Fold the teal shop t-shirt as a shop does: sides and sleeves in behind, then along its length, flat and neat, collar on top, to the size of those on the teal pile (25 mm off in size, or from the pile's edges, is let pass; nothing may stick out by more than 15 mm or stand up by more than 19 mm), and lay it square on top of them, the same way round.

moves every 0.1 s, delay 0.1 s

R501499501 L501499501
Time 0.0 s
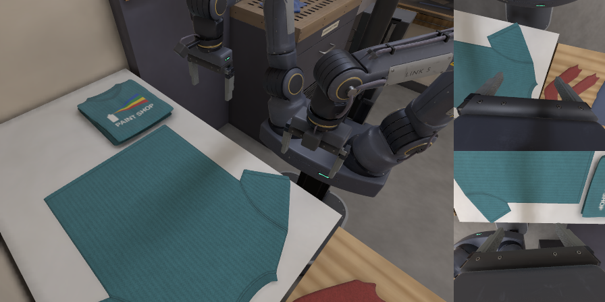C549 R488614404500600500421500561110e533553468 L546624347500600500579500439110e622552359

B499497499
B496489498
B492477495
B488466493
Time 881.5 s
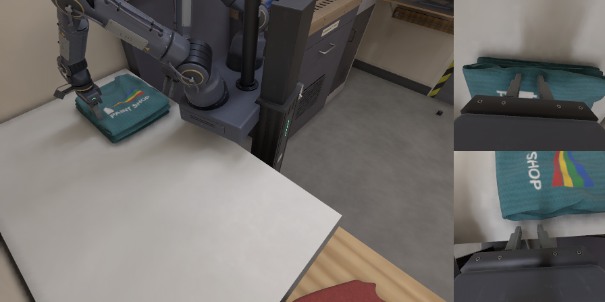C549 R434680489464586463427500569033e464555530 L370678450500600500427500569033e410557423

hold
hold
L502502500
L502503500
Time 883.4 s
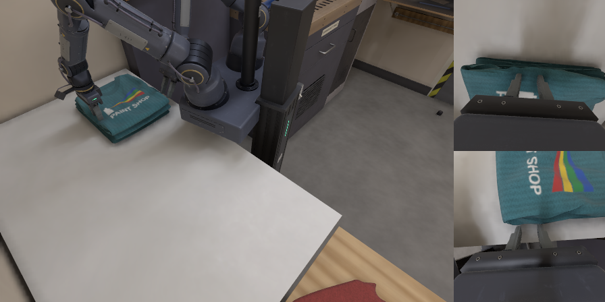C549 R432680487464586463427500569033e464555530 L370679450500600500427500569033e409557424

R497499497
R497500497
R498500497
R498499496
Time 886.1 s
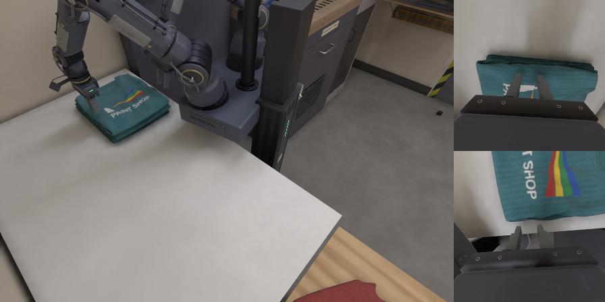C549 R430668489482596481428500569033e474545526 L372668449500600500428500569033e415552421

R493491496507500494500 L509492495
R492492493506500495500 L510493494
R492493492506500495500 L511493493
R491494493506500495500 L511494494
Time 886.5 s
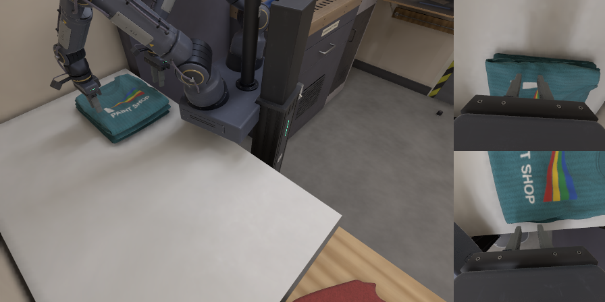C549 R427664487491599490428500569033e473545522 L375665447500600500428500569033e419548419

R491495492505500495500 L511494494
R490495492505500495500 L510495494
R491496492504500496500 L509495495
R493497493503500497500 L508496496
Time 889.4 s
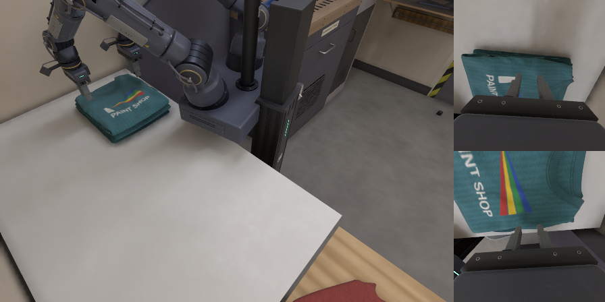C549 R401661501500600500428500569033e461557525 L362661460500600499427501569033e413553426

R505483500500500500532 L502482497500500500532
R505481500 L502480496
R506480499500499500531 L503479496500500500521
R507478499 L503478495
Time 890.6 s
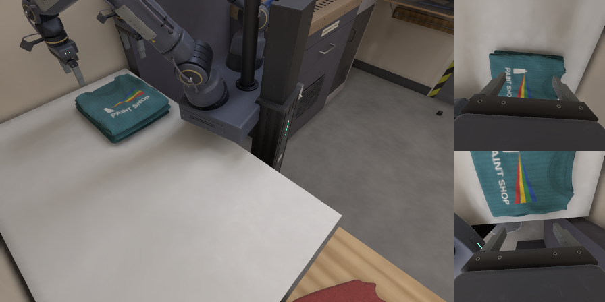C549 R408635499500600500427500569100e475544527 L365635453500600500428500569100e427542420

R509480497500500500504 L505479491500500500503
R509481497 L505481492
R509483497 L505482493
R509484497 L505484493
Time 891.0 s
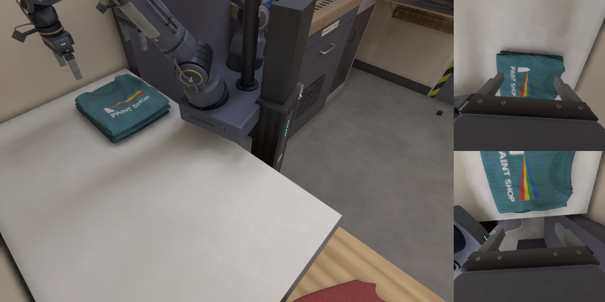C549 R411626498500600500427500569108e479541528 L366626450500600501428499569108e433539418

R509485498 L505485493
R508487498 L505487494
R507490498 L504489495
R504493498
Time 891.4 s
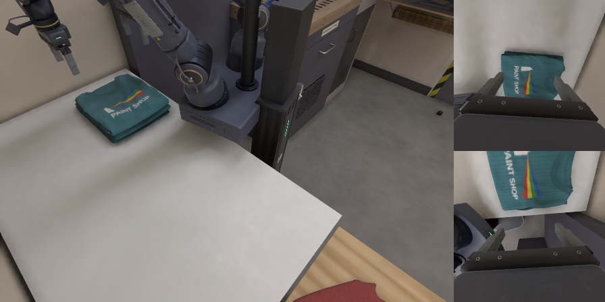C549 R414620497500600500427500569108e483538528 L368620447500600501428499569108e436537416

hold
hold
hold
hold
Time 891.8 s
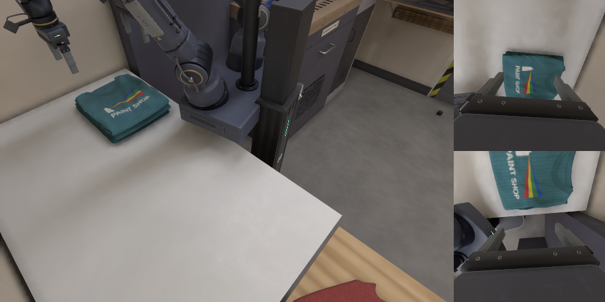C549 R415618496500600500427500569108e484538528 L368619446500600501428499569108e437537416

hold
hold
hold
hold
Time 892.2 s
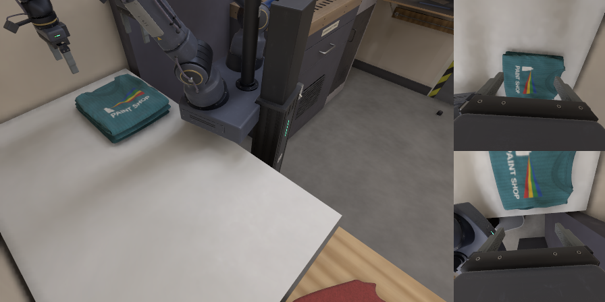C549 R415618496500600500427500569108e484538528 L368619446500600501428499569108e437537416

hold
hold
hold
hold
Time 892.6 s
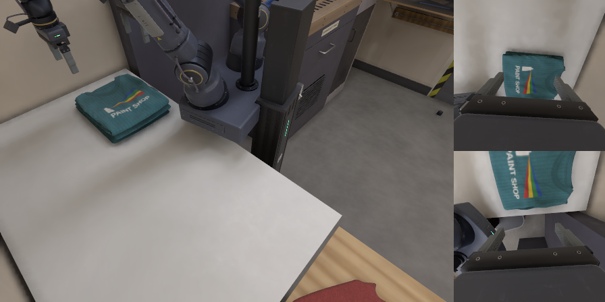C549 R415619496500600500427500569108e484538528 L368619446500600501428499569108e437537416

done
